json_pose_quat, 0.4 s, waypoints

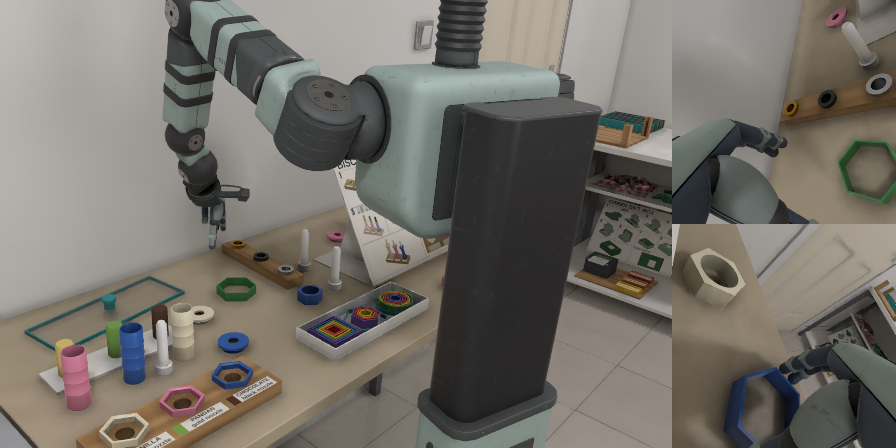R 482 -624 22, 1 1 -100, 73 -69 0, 75, tips 12 -4 104, 20 84 106, 5 83 105, -9 34 55. L 500 194 147, -1 -1 -100, -86 51 0, 81, tips 12 9 104, 20 -87 105, 5 -88 105, -8 -34 55. Base. Camera -666 639 681, 78 -49 -38, -51 -86 5
{"right": {"position": [0.482, -0.624, 0.022], "rotation": [0.003, -0.918, -0.396, -0.007], "gripper": 0.075, "thumb": [0.012, -0.004, 0.104], "index": [0.020, 0.084, 0.106], "middle": [0.005, 0.083, 0.105], "ring": [-0.009, 0.034, 0.055]}, "left": {"position": [0.500, 0.194, 0.147], "rotation": [0.005, 0.496, -0.868, 0.001], "gripper": 0.081, "thumb": [0.012, 0.009, 0.104], "index": [0.020, -0.087, 0.105], "middle": [0.005, -0.088, 0.105], "ring": [-0.008, -0.034, 0.055]}, "base": [0.000, 0.000, 0.000]}

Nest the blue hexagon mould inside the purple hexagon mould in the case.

{"right": {"position": [0.482, -0.623, 0.022], "gripper": 0.068, "thumb": [0.012, 0.001, 0.104], "index": [0.020, 0.080, 0.106], "middle": [0.005, 0.079, 0.105]}, "left": {"thumb": [0.013, 0.010, 0.104], "index": [0.020, -0.088, 0.105]}}
